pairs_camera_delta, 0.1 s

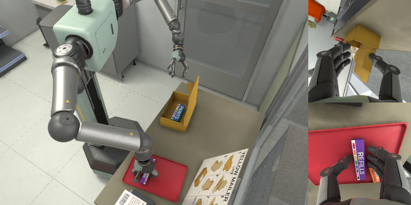R -40 347 1110, 2 64 77, -93 -26 25, 39, tips 0 -29 145, 23 28 146, 0 28 146, -23 28 146. L 146 -172 1396, -2 99 -15, 99 4 16, 45, tips 0 32 145, 23 -30 146, 0 -30 146, -23 -30 147. Base. Camera 1934, -3 -64 -77

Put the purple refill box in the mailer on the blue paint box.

R: position x=+0 y=+1 z=+1 rotation rx=-0.1 ry=+0.3 rz=-0.2 grip=-6 thumb thumb_x=+0 thumb_y=+3 thumb_z=+0 index index_x=+0 index_y=-4 index_z=+0 middle middle_x=+0 middle_y=-4 middle_z=+0 ring ring_x=+0 ring_y=-4 ring_z=+0 | L: position x=+0 y=+0 z=+0 rotation rx=+0.1 ry=+0.0 rz=+0.0 grip=-1 thumb thumb_x=+0 thumb_y=-1 thumb_z=+0 index index_x=+0 index_y=+0 index_z=+0 middle middle_x=+0 middle_y=+1 middle_z=+0 ring ring_x=+0 ring_y=-1 ring_z=+0 | base forward=+0 left=+0 turn_left=+0.0
